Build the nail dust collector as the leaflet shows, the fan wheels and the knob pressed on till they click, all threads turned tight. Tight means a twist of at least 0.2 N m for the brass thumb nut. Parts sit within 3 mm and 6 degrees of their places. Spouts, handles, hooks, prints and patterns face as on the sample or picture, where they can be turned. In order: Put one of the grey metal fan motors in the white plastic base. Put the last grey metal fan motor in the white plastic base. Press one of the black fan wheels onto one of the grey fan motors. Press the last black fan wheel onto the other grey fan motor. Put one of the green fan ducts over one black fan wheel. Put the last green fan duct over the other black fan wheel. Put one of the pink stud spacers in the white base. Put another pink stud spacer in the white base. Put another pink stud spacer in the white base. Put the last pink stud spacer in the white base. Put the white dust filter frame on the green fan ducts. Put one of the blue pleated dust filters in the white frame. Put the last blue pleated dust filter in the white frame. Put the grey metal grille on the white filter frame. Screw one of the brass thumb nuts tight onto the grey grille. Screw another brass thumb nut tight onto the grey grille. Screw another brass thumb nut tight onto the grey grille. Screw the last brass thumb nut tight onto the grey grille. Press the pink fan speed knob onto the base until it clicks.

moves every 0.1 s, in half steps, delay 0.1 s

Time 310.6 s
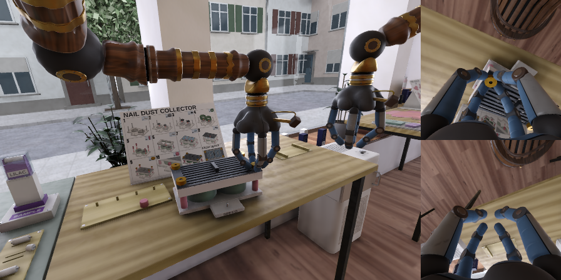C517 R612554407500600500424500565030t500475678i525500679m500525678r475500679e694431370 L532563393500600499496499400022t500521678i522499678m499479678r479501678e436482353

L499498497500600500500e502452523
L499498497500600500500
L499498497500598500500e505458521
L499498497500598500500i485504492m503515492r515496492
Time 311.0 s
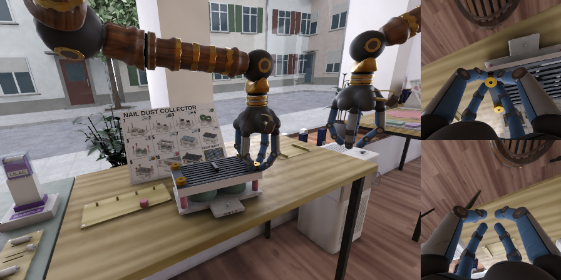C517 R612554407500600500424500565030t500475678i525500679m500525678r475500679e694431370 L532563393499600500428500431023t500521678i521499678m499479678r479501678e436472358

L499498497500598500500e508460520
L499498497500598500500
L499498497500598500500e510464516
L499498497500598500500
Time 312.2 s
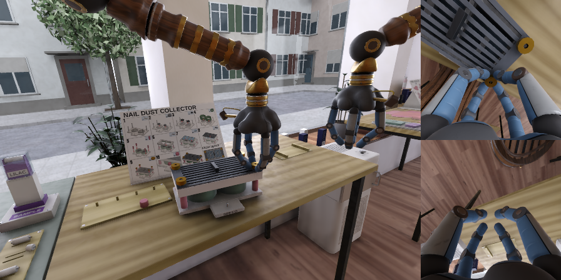C517 R612554407500600500424500565030t500475678i525500679m500525678r475500679e694431370 L532563393500600500480500598023t500521678i521504678m500479678r479499678e441449367

L499498497500598500500e512476508
L499498497500596500500t500495497i493500496m501508496r508500496
L499498497500594500500t500501500i500501500m500500501r500499500e510476507
L498498499500582500500i501501500m500499500r499500500
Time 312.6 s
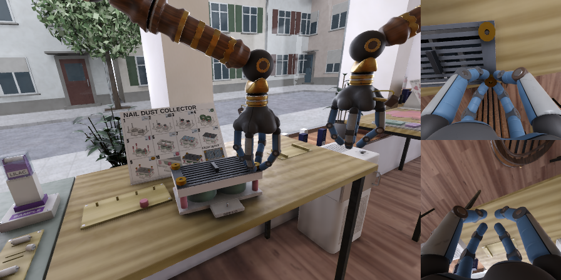C517 R612554407500600500424500565030t500475678i525500679m500525678r475500679e694431370 L532563393500600500559500581023t500522678i521503678m500479678r479500678e443443369

L498498499500516500500t500501500i501500500m500498500r498499500
L499498497501444498500t500502500i502500500m501497500r498499500e497516496
L499498497501410498500t500503500i503500500m501497500r498500500
L499500497500406500500t500507500i506499500m500493500r493501500e494524495
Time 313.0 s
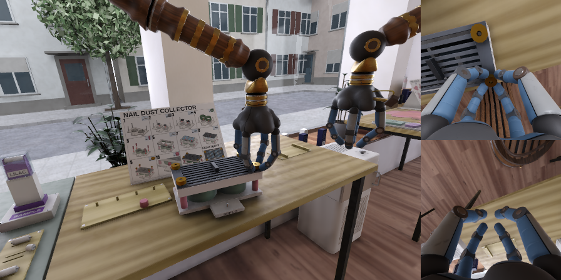C517 R612554407500600500424500565030t500475678i525500679m500525678r475500679e694431370 L532562394500600500555500583029t500524679i523503679m500476679r476499679e443442369

L500502496500406500500t500505500i505498500m500495500
L499498497500404500500i505497500e494522495
L499498497500402500500t500502500r498501500
L499498497500402500500t500501500
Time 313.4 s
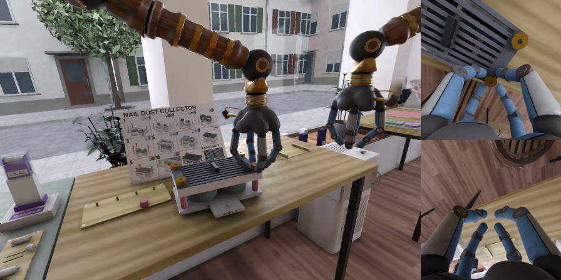C517 R612554407500600500424500565030t500475678i525500679m500525678r475500679e694431370 L531563394500600500485500599039t500529679i529501678m500471679r470500679e441447368

L499498497500404500500e495528493
L499500497500404500500
L501500498502402501500t500499500
L499498497499402502500e500534491
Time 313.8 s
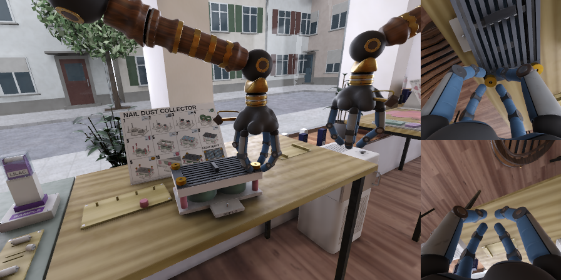C517 R612554407500600500424500565030t500475678i525500679m500525678r475500679e694431370 L532563394500600500423500563040t500530679i530500678m500470679r470500679e438454365

L499498497500402500500
L500500496500402500500e496532489
L500500496500404500500
L499498497502404501500e499534488
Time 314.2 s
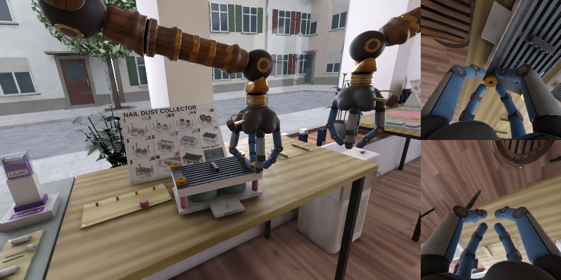C517 R612554407500600500424500565030t500475678i525500679m500525678r475500679e694431370 L532563393500600500400500494039t500529679i530500678m500470679r470500679e437461363

L499500497500402500500
L499498497500402500500e498536486
L499500497500402500500
L499500497500402500500e502540483
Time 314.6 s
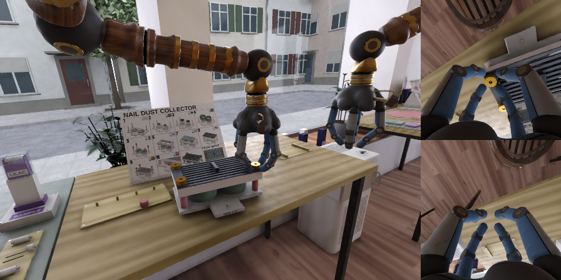C517 R612554407500600500424500565030t500475678i525500679m500525678r475500679e694431370 L532562394500600499431499428039t500529679i530500678m500470679r470500678e436469359

L499500497500400500500
L499498497502400501500e505546480
L497500496502398501500
L495500497500398500500m495502499e506546479
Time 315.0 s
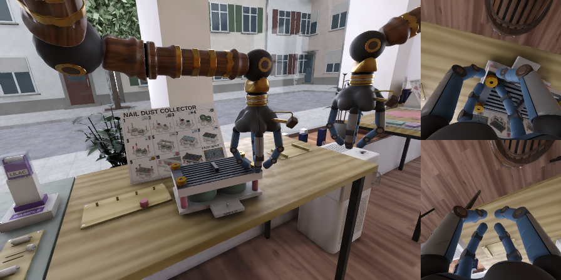C517 R612554407500600500424500565030t500475678i525500679m500525678r475500679e694431370 L532563393500600499499499400041t500529679i530500678m508469679r470500678e436479355

L492500498499398502500m489502499
L492498498501396503500m484503500e512546477
L497498496502396501500t500496500i496500500m495504500r504500500e515548474
L499500497502398501500
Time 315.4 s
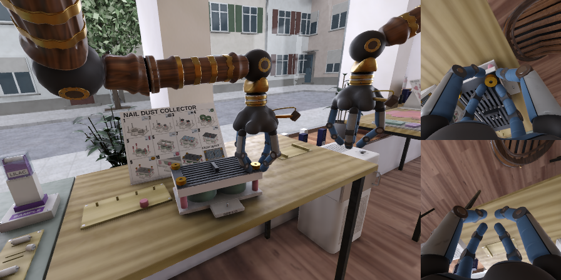C517 R612554407500600500424500565030t500475678i525500679m500525678r475500679e694431370 L532563393501600499562499422038t500529679i530500678m500471678r470500678e437490349

L501500498500418500500t500496500i496500500m501504500r504500500e518542478
L502498496500458500500t500496500i496500500m501504500r505500500
Lt500496500i496500500m500504500
Lt500496500i496500500m500504500r505500500
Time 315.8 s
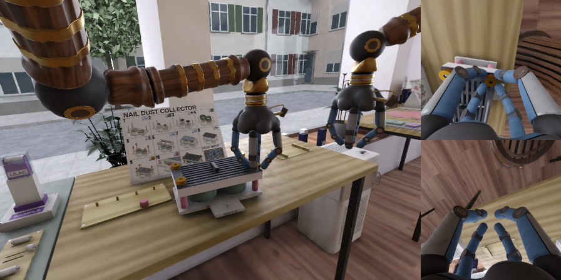C517 R612554407500600500424500565030t500475678i525500679m500525678r475500679e694431370 L532563393501600499595499469028t500524679i525500679m500476679r475500679e439498344

Lt500495500i495500500m500504500r505500500
L499500497502520501500t500501500i495500500m500499500r502500500
L499500497500562500500t500497498i497500498m500504498r504500498e493466523
L499500497500594500500t500491495i488500493m500514493r513500493
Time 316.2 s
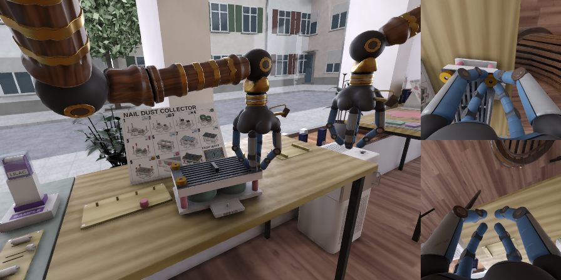C517 R612554407500600500424500565030t500475678i525500679m500525678r475500679e694431370 L532563393500600500591500458026t500522679i522500680m500477679r478500679e439498344

L499500497500604500500t500483491i479501487m500523487r522499487e488446532
L499498497500602500500t500480489i474500484m501527483r527499483
L499498497500600500500e494446530
L499498497500600500500m500526484
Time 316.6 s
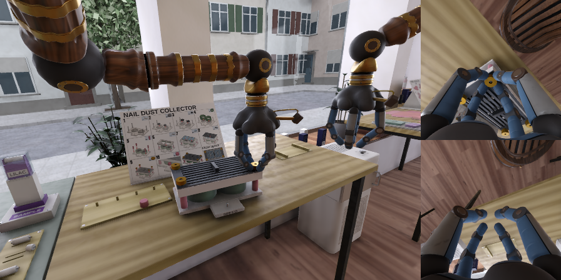C517 R612554407500600500424500565030t500475678i525500679m500525678r475500679e694431370 L532563393500600500535500406021t500520678i521500678m500479678r480500678e437487351

L499498497500602500500m499526484e500450527
L499496497498602499500
L499498497498600499500e504454524
L499498497500600500500
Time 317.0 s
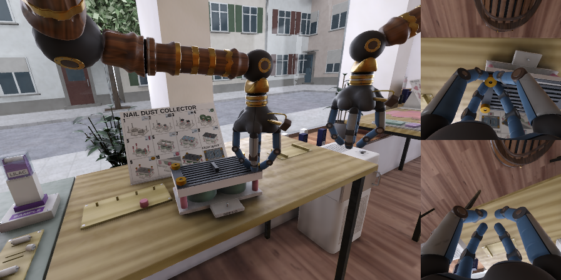C517 R612554407500600500424500565030t500475678i525500679m500525678r475500679e694431370 L532563393500600499460499408021t500520678i521500678m500479678r480500678e436476356

L499498497500600500500e507458521
L499498497500600500500
L499498497500596500500e507462517
L499498497500580500500
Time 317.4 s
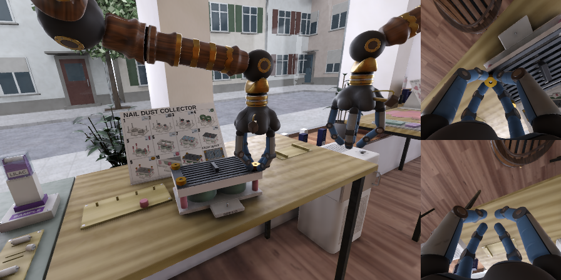C517 R612554407500600500424500565030t500475678i525500679m500525678r475500679e694431370 L532563393499600500408499461021t500520678i521500678m500479678r480500678e436467361

L499496497500568500500
L499496497501562498500t500483490r525501485e506478510
L499496497501562498500
L499498497500562500500
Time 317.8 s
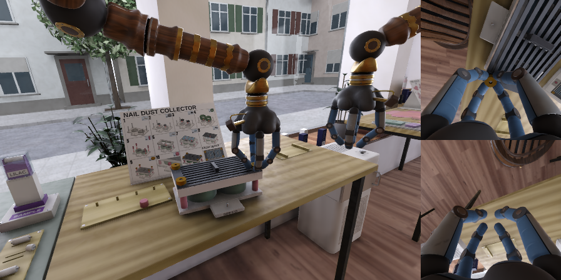C517 R612554407500600500424500565030t500475678i525500679m500525678r475500679e694431370 L532563393499600500401499512021t500520678i521500678m500479678r480500678e437461363

L499498497500562500500e508476511
L499498497500562500500
L499498497500560500500
L499498497500560500500e507480508
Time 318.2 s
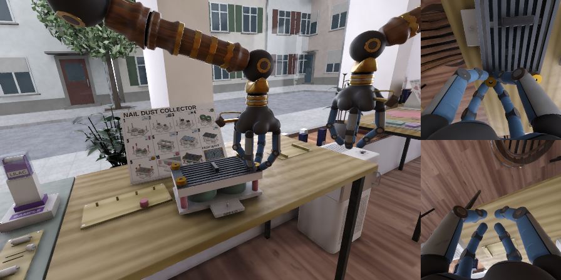C517 R612554407500600500424500565030t500475678i525500679m500525678r475500679e694431370 L532563393499600500417499556021t500520678i521499678m499479678r480500678e439456365

L499498497500562500500
L499498497500562500500
L499498497500562500500e510484507
L499498497500562500500i475502485m503526484r526498484
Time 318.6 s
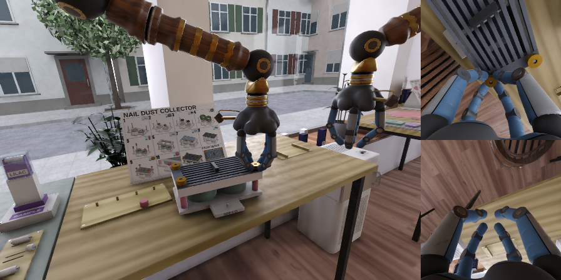C517 R612554407500600500424500565030t500475678i525500679m500525678r475500679e694431370 L532563393499600500446499584021t500520678i520499678m498479678r479501678e440452366

L499498497500564500500e510482507
L499496497498564499500i476504485
L501496498498562499500e508484506
L502498496500562500500i477506486m506527484r527496484
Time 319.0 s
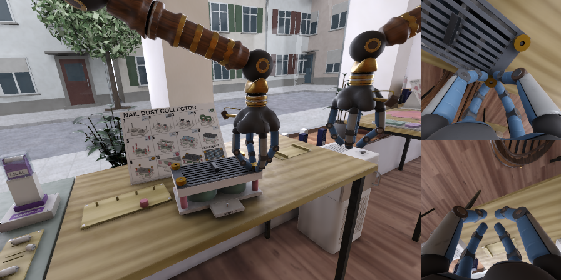C517 R612554407500600500424500565030t500475678i525500679m500525678r475500679e694431370 L531563394500600500495500600021t500520678i520497678m496479678r479503679e441448368

L500498496500564500500i477507485m508527483r527494483e508482506
L500498496500566500500i477510485m511527483r527491483
L499496497500558500500i475512485m512526484r525488484
L497496496500540500500i475515484m514526484r524485485
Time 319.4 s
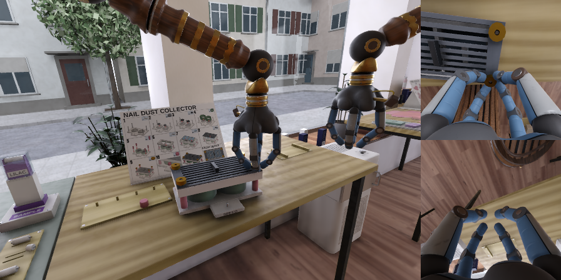C517 R612554407500600500424500565030t500475678i525500679m500525678r475500679e694431370 L532563393500600500536500593020t500520678i521493678m493480678r481507678e442444369

L496496498500528500500i474517484m516526484r524484485e507492504
L496496498500524500500
L496498498500522500500t499482490m518526484r524489485
L496496498500522500500
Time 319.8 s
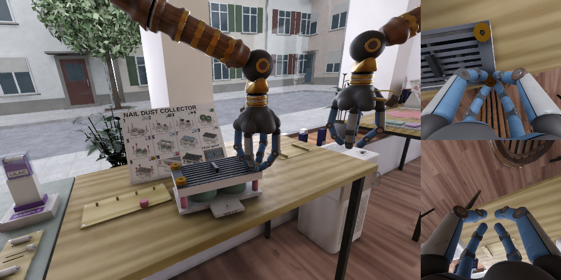C517 R612554407500600500424500565030t500475678i525500679m500525678r475500679e694431370 L532563393500600500557500582020t500520678i521498678m492480678r481502678e443443369

L497498496500528500500
L498498499500544500500m509526484e511490505
L498498499500550500500
L498498499500530500500
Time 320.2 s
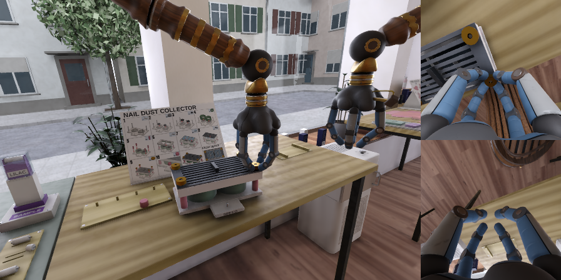C517 R612554407500600500424500565030t500475678i525500679m500525678r475500679e694431370 L532563393500600500574500567021t500520678i521500678m500480678r480501678e444441370

hold
L499498497502504501500
hold
hold
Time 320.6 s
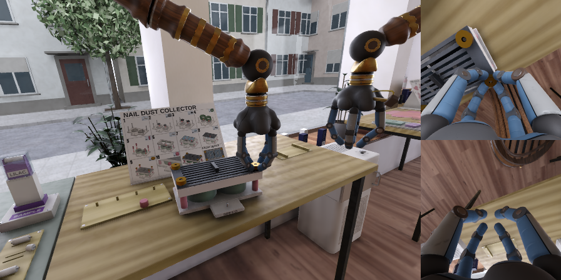C517 R612554407500600500424500565030t500475678i525500679m500525678r475500679e694431370 L532563393500600500581500558021t500520678i521500678m500480678r480501678e444440370

L498498499500500500500t500489494i484504491m504516491r516496491
L498496499500498500500t500498499i497501499m501503499r503499499
Lt500501500i501500500m500499500r499500500
L499498497t500501500i502500500m501499500r499499500
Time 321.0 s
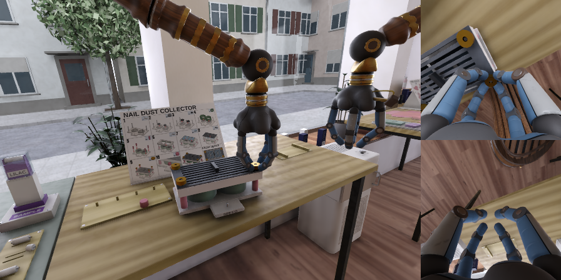C517 R612554407500600500424500565030t500475678i525500679m500525678r475500679e694431370 L532563394500600500580500560023t500521679i521499678m499478679r479502679e444441370

Lt500502499i502501499m501499499r499499499
Lt500502499i503501499m501498499r499499499
Lt500507499i507501500m501493499r493499499
Lt500506500i506500501m501493500r492499500
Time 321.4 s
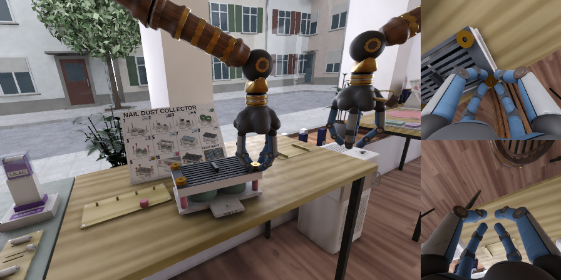C517 R612554407500600500424500565030t500475678i525500679m500525678r475500679e694431370 L532563394500600500581500559027t500523678i523500678m499477678r477501678e444440370

Lm500495501r494499501
Lt500502501r498499501
hold
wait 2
L501498498500494500500
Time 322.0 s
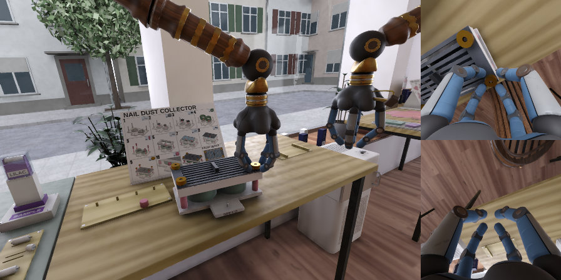C517 R612554407500600500424500565030t500475678i525500679m500525678r475500679e694431370 L532563394500600500581500559040t500530679i529500679m500470679r470500679e444440370

L501498498500460500500e498506499
L500500496501422498500
L500500496501406498500e494524495
L499498497500404500500
